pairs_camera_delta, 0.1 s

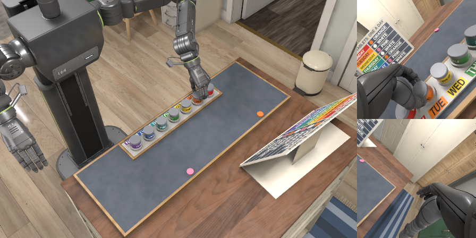R -386 90 963, 3 62 78, 67 57 -48, 81, tips 13 -10 103, 18 89 104, 3 90 105, -11 90 102, -24 88 86. L 76 -98 1403, 4 63 78, -58 -62 53, 33, tips 12 -16 104, 20 -62 105, 5 -62 105, -8 -35 48, -18 -34 43. Camera 1106, -3 -63 -78

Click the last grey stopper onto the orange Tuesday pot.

R: position x=+0 y=+0 z=+0 rotation rx=+0.1 ry=+0.1 rz=+0.1 | L: position x=+0 y=+2 z=+3 rotation rx=+0.1 ry=-0.1 rz=+0.0 grip=-15 thumb thumb_x=+2 thumb_y=-22 thumb_z=-6 index index_x=-1 index_y=+12 index_z=-2 middle middle_x=+0 middle_y=+9 middle_z=-3 ring ring_x=+0 ring_y=+0 ring_z=+0 little little_x=+0 little_y=+0 little_z=+0
